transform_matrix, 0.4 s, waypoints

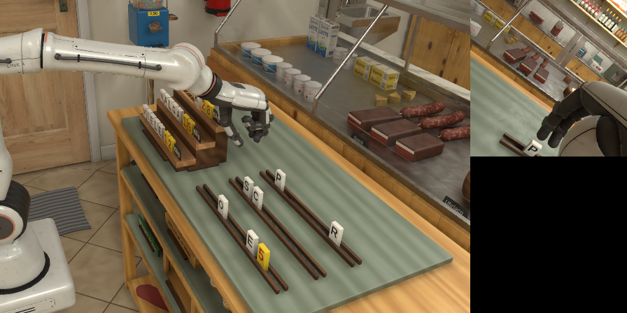R 654 -66 188, 24 0 -97, 97 1 24, 23, tips 21 44 177, 34 89 178, 9 89 178, -14 57 94, -30 56 85. Base. Camera 86 -1033 784, 42 75 -51, 89 -45 6
matrix: -0.006 0.972 0.236 0.654 1.000 0.006 0.003 -0.066 0.002 0.236 -0.972 0.188; gripper: 0.023; thumb: 0.021 0.044 0.177; index: 0.034 0.089 0.178; middle: 0.009 0.089 0.178; ring: -0.014 0.057 0.094; little: -0.030 0.056 0.085
base: 0.000 0.000 0.000

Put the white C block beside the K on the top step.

matrix: -0.015 0.970 0.241 0.654 1.000 0.016 -0.002 -0.142 -0.006 0.241 -0.971 0.130; gripper: 0.024; ring: -0.014 0.057 0.093
